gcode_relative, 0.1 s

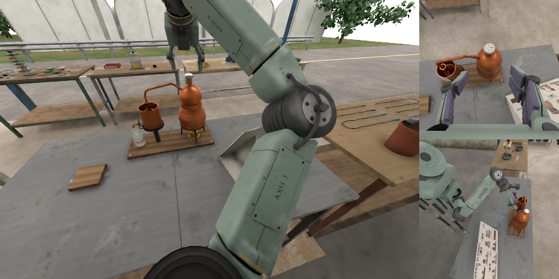R 784 -85 1212, 58 -9 -81, -15 -99 0, 80. Base. Head -15 40. Camera 238 -22 1325, 74 -20 -64, -26 -97 0

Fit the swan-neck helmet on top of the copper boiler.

M2
